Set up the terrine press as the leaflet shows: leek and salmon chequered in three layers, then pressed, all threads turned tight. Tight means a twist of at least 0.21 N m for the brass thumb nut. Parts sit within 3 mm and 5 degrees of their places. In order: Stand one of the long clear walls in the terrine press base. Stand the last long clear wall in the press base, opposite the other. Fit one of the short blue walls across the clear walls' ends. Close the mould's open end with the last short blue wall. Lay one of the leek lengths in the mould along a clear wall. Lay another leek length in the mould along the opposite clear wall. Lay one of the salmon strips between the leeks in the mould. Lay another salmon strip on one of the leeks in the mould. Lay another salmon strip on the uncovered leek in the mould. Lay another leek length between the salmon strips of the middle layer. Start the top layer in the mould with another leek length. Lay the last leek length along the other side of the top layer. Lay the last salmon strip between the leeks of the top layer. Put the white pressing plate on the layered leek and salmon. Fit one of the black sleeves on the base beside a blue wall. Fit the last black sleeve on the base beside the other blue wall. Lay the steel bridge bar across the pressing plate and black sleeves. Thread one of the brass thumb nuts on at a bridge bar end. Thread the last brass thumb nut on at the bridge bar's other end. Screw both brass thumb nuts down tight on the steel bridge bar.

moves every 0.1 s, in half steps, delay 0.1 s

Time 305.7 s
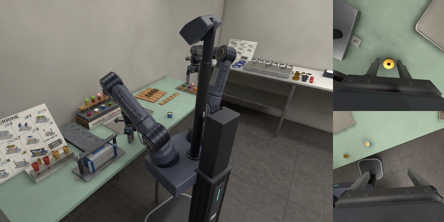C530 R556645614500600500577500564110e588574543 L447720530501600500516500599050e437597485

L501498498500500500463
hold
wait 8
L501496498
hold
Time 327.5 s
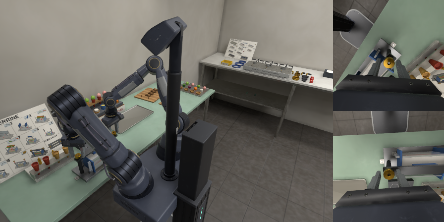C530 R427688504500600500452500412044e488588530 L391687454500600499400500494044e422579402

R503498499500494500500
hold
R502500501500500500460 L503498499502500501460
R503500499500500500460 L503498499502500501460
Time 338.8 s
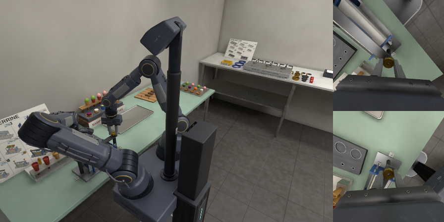C530 R426688504500600500598500480029e484577491 L391688454500600500497500400029e405595384

R504498506502594501500 L508496503501594498500e477532482
R504496506502562501500 L508496503501560498500
hold
hold
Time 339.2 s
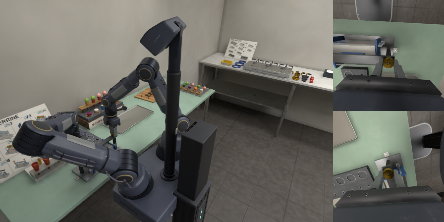C530 R426688504500600500565500424029e482578483 L391688454500600500436500423029e401601382

hold
R504496506501500498515 L506496502500500500515
hold
R503496505502500501500 L506496500501500498500
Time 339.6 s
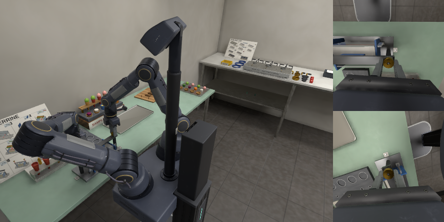C530 R426688504501600500565500424034e482578483 L391688454500600500436500423029e401601382

hold
R503500499
hold
R502500501500476500500 L502498501500474500500
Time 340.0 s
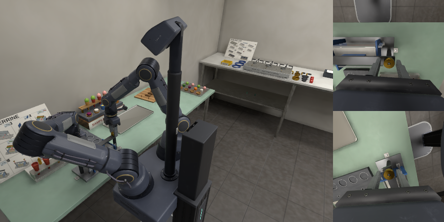C530 R426688504500600501565500424044e482578483 L392688454501600500436501423044e401601381

R502498501500432500500 L504498501500432500500
R504498501500402500500 L504498501499402502500
R504498501500392500500 L504498501499392502500
R502498501500390500500 L502498501500390500500e516478516
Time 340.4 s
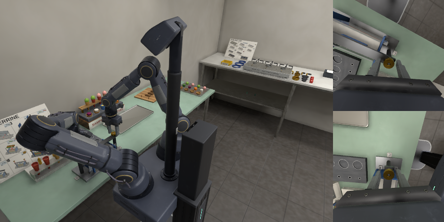C530 R426688504500600501598500478044e484577490 L392688454500600500494500400044e405595384

R503498499500390500500 L502498501500390500500
R503498499500390500500 L502498501500390500500
R504500501498392499500 L504498499500392500500
R504500501498394499500 L503498499498394499500e512486515
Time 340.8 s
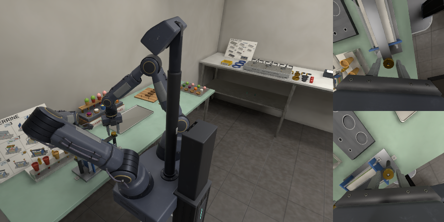C530 R426688504500600500582500558044e485577500 L392688454500600500570501429044e409590388

R503498499500394500500 L502498501498392499500
R503498499500394500500 L502500501500394500500
R502498501500392500500 L503498499499392502500
R502498501500392500500 L503498499500392500500
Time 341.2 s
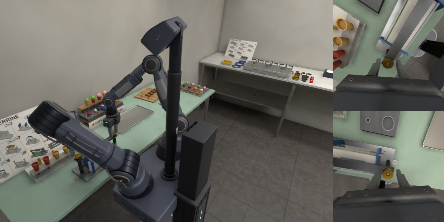C530 R426688504500600500513500599044e487579508 L391688454499600499600501503044e412587391

R503500499500392500500 L503498499500392500500e508492513
R503500499500392500500 L502498501500390500500
R503500499500390500500 L502498501500390500500
R502498501500392500500 L503498499498392499500
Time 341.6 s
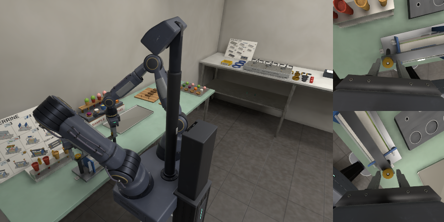C530 R426688504500600500436500577044e487581515 L391688454500600499565501576044e415584394

R502498501500392500500 L504498499498392499500
R502500501498392499500 L502498501499392502500
R503500499498394499500 L502498501499394502500e508494509
R503498499499394502500 L503500499500394500500
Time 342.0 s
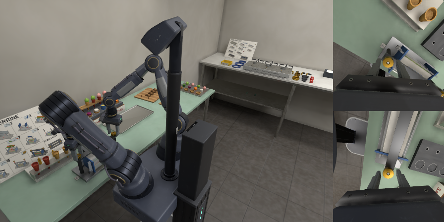C530 R426688504501600499400501506044e488584522 L392688454500600499489501599044e417582397

R503498499499392502500 L503500499500392500500
R504500499500392500500 L502498501499392502500
R502500501500392500500 L502498501499390502500
R502498501500394500500 L503498499500392500500
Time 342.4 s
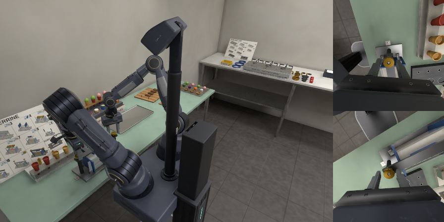C530 R427688504501600500421500438044e488586527 L392688454501600499426501567044e419581399

R503498499500392500500e499514521 L503498499500394500500
R503500499500406500500 L502498501500408500500
R502500501499438502500 L503500499502436501500
R502500501499466502500 L503500499501466503500
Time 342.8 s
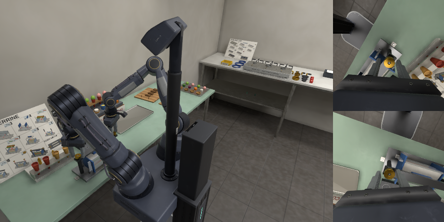C530 R427688504501600500486500401044e488590533 L392688454501600500400501497044e422579402

R502500501500486500500 L503500499499486502500
L503500499500498500500
hold
R503498499500500500460 L503498499500500500460
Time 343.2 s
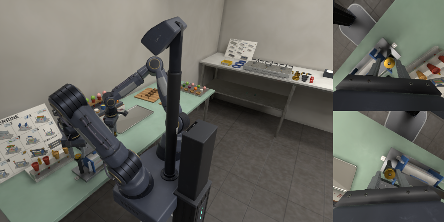C530 R426688505501600500493500400044e488590533 L392688454501600500400501491044e422579402

R503498499500500500460 L502498501500500500460
R503498499500500500460 L502498501500500500460
R503498499500500500461
L503498499500500500460
